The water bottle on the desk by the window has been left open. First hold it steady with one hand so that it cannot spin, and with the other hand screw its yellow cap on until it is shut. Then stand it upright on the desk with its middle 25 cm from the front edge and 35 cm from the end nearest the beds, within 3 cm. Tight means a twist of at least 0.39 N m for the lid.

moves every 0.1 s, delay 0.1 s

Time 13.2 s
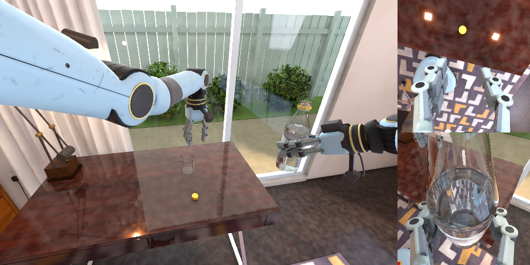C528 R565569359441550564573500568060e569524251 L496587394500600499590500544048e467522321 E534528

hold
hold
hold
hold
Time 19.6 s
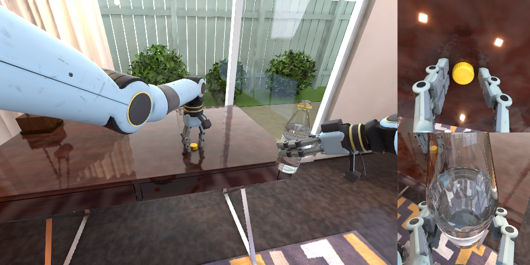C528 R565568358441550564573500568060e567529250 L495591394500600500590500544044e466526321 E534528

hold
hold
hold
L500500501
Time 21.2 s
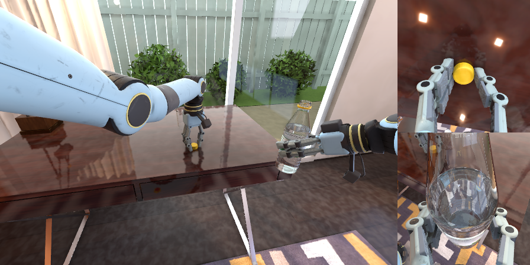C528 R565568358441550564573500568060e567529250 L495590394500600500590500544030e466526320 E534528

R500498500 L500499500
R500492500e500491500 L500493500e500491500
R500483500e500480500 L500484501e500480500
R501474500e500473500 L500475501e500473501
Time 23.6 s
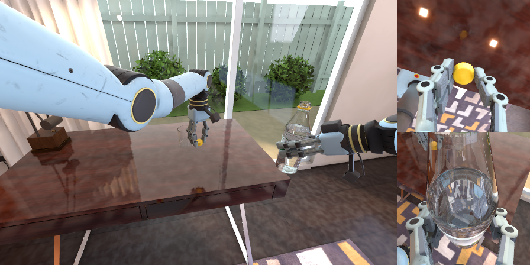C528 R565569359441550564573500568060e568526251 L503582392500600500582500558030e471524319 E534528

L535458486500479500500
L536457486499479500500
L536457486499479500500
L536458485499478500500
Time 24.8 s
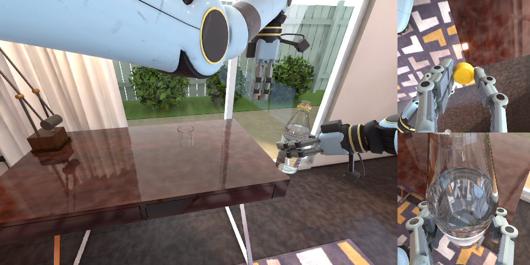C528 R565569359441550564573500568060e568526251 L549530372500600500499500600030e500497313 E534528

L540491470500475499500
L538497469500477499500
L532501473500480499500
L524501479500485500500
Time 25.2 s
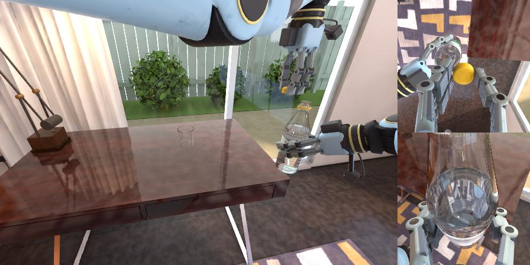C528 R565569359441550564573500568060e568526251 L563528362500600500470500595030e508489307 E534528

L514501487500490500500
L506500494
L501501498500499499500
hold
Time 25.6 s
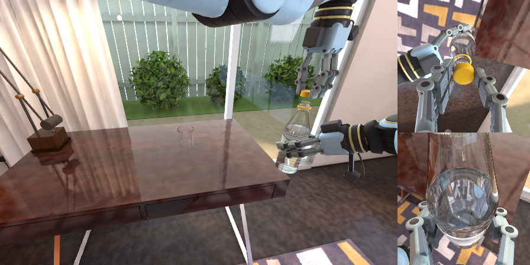C528 R565569359441550564573500568060e568526251 L569528358500600500459500591030e510487306 E534528

hold
hold
hold
hold
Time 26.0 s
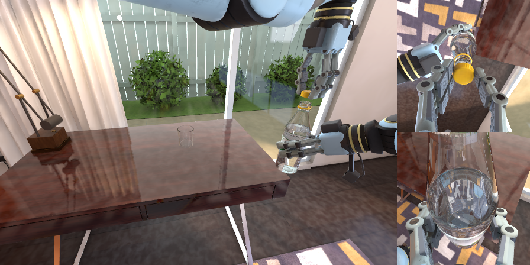C528 R565569359441550564573500568060e568526251 L569528358500600500459500591030e509487306 E534528

L499500499
hold
L499500498
hold
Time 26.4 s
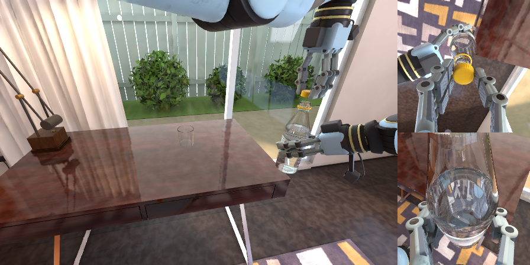C528 R565569359441550564573500568060e568526251 L569528358500600500459500591030e509488306 E534528

hold
hold
L499503499
L498505499
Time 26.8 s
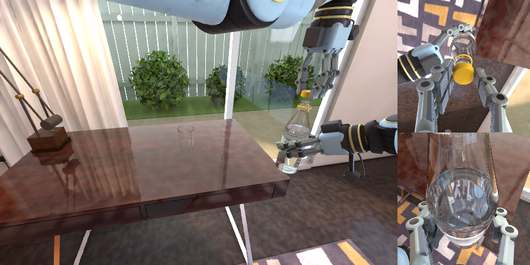C528 R565569359441550564573500568060e568526251 L569528357500600500459500591030e509488306 E534528

L498507498
L498506498
L499506498
L499506498
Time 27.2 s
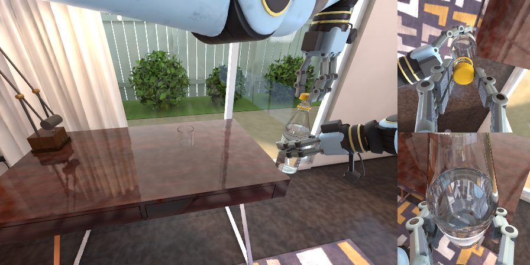C528 R565569359441550564573500568060e568526251 L568530357500600500459500591030e509492305 E534528

L499507499
L500506499
L500506500
L500505499
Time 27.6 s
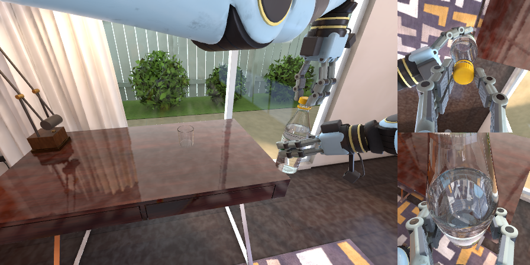C528 R565569359441550564573500568060e568526251 L568533357500600500459500591030e509493305 E534528

L499505499
L499506499
R500501500 L499500499
hold
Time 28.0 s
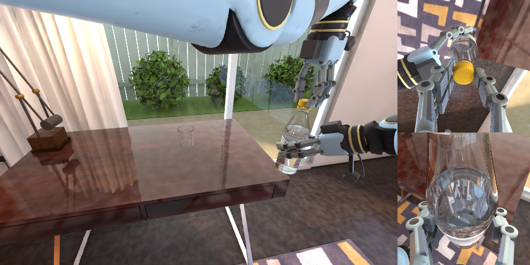C528 R565570359441550563573501568060e568526251 L568534357500600500459500591030e509493305 E534528

R500500500
hold
hold
hold
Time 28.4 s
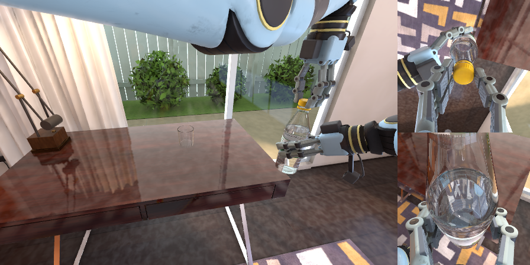C528 R565569359441550564573500568060e568526251 L568534357500600500459500591030e509494305 E534528

L500500499500503500500
L500500499500521500500
L500501500500541500500
L499502500500552500500
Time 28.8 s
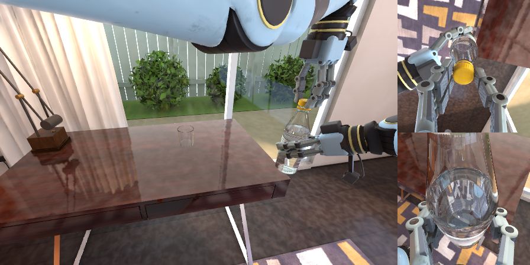C528 R565569359441550564574500568060e568526251 L568534357500600500477500597030e509493305 E534528

L499502500500554500500
L499502500500554500500
L500502500500554500500
L500501500500554500500
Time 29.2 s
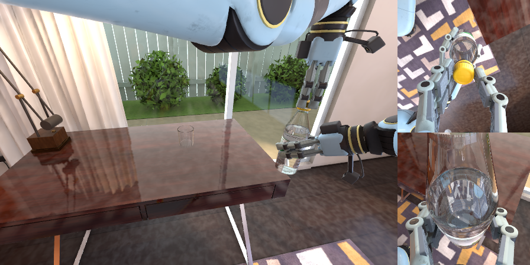C528 R565570359441550563574501568060e568526251 L568534357500600500558500582030e509493305 E534528

L500501500500554500500
L500501500500554499500
L500501500500554499500
L500501500501554499500
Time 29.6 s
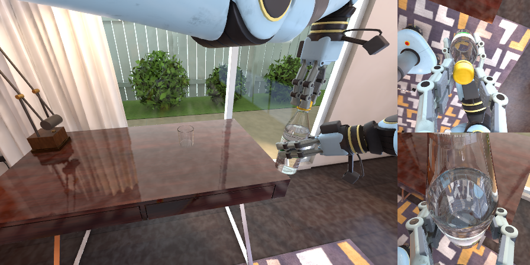C528 R565570359441550563574501568060e568526251 L568534357500600499598500519030e509492305 E534528

L500501500501554500500
L500501499501554500500
L500501500500554499500
L500501500500554499500
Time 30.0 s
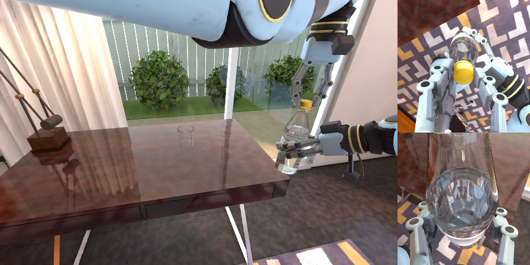C528 R565569359441550563574501568060e568526251 L568534357500600500589500454030e509492305 E534528

L500501500501554500500
L501501499501554500500
L501501499501554499500
L501501499500554499500
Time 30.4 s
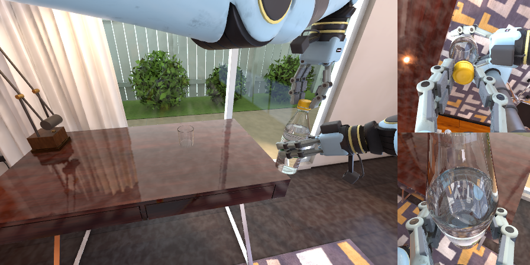C528 R565569359441550564574501568060e568526251 L568534357500600500533500406030e509492305 E534528

L500501499500554499500
L500501499500554500500
L500501499501552499500
L500501499500545499500
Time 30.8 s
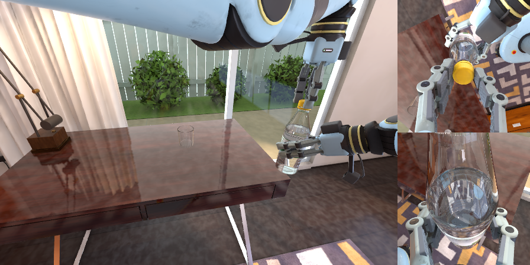C528 R565569359441549564574501568060e568526251 L568534357500600500459499409030e509493305 E534528

L500501499500535500500
L500501500500525500500
L500501499500518500500
L500501499500515499500
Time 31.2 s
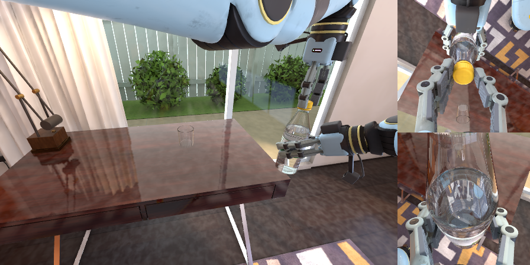C528 R565570359441550564574501567060e568526251 L568535357500600500423500436030e509492305 E534528

L500501499500513500500
L500502499500509500500
L500501499500506500500
L499502499500506500500
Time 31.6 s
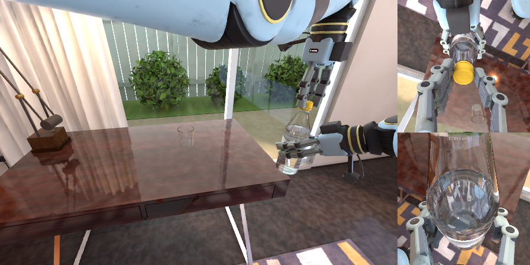C528 R565570359442550564574500567059e568527250 L568535357500600500415500447030e509493305 E534528

R500501500500500500500 L499500499500499500500
hold
hold
L500500500
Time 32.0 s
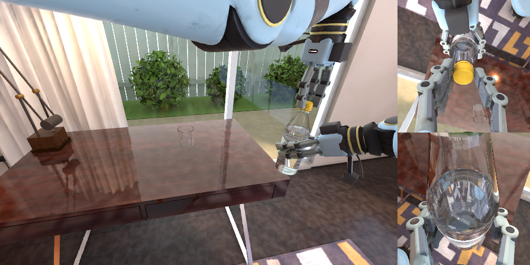C528 R565570359441550564574500567059e568526251 L568535357500600500415500448030e509493305 E534528

hold
R500500501500501500540
R500500501500501500540
R500502500500501500540
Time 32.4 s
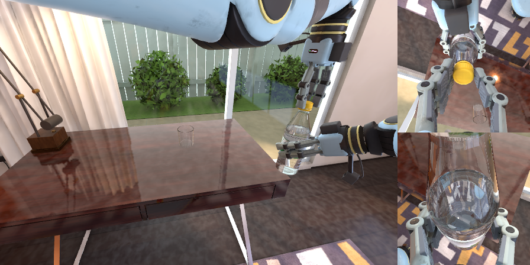C528 R565569359442550564574501567074e568527251 L568535357500600499415500447030e509493305 E534528

hold
hold
hold
R501500499
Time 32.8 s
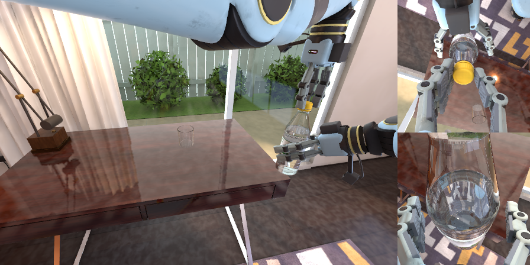C528 R565570359442550565575501566104e567527250 L568535357500600500415500447030e509493305 E534528

R506496493
R514492486 L498500500
R523486477 L490502505
R529482471 L480505511
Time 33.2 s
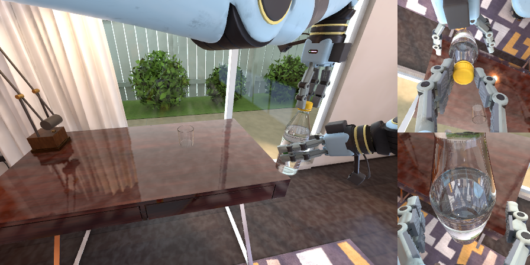C528 R570566354442550565575501566104e568533246 L567535358500600500415500447030e509494305 E534528

R531480468 L467510520500498500500
R528481470 L458512525500497500500
R522486477 L453514529500496500500
R515491484 L451514529500496501500
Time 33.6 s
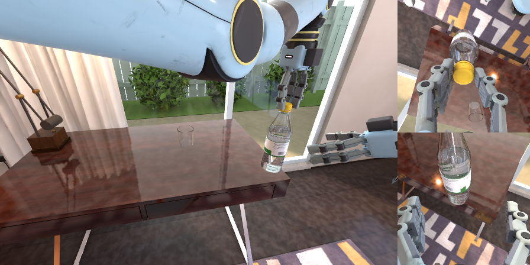C528 R581559343443550565575500566104e573538237 L554539366501600500417500444030e500506309 E534528

R507496492 L450515529500496501500
L450515529500496500500
L449514528500496500500
R500500500 L449513527501496500500
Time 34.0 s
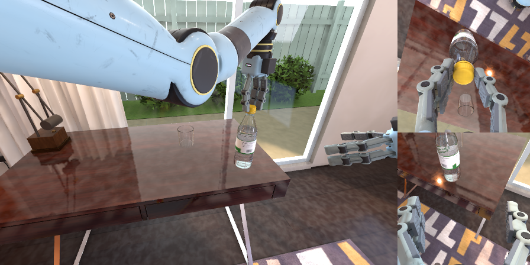C528 R584557340442550565575501566104e574539236 L534546378501600499420500440030e488513316 E534528

L448511525501496501500
L447510524501496501500
L445509522500496501500
L445508521500496500500
